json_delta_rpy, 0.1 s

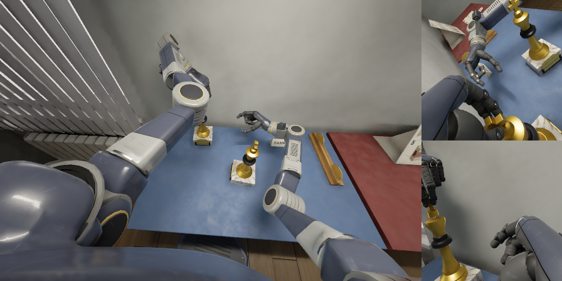R 611 4 959, -17 85 -50, 84 39 38, 39, tips 15 9 124, 15 84 125, 7 43 74, -10 40 66, -21 39 60. L 603 205 1062, 0 -4 -100, 4 100 -4, 9, tips 15 -35 124, 24 -59 126, 7 -58 126, -10 -43 56, -22 -42 51. Base. Head 16 53. Camera 106 19 1474, 57 16 -81, 27 -96 0

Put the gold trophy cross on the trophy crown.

{"right": {"position": {"x": 0.2, "y": 0.5, "z": -0.1}}, "left": {"position": {"x": 0.1, "y": 0.3, "z": -0.1}, "grip": 0.14, "thumb": {"thumb_x": 0.0, "thumb_y": 1.7, "thumb_z": 0.1}, "index": {"index_x": -0.8, "index_y": -2.0, "index_z": 0.1}, "middle": {"middle_x": 0.3, "middle_y": -1.5, "middle_z": 0.0}}}
